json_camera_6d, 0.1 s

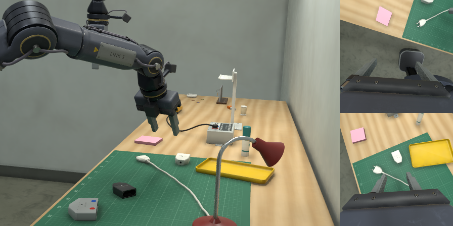R -13 43 1290, 20 77 61, 88 13 -46, 56. L -226 -156 1477, -4 98 20, 3 20 -98, 110. Camera 422, 4 -98 -20
{"right": {"position": [-0.013, 0.043, 1.290], "rotation": [0.433, -0.629, 0.646, 0.878, 0.133, -0.459], "gripper": 0.056}, "left": {"position": [-0.226, -0.156, 1.477], "rotation": [0.999, 0.034, 0.034, 0.027, 0.199, -0.980], "gripper": 0.110}}

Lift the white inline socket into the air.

{"right": {"position": [0.015, 0.071, 1.320], "rotation": [0.272, -0.723, 0.635, 0.951, 0.100, -0.294], "gripper": 0.056}, "left": {"position": [-0.226, -0.156, 1.477], "rotation": [0.999, 0.034, 0.034, 0.027, 0.199, -0.980], "gripper": 0.110}}
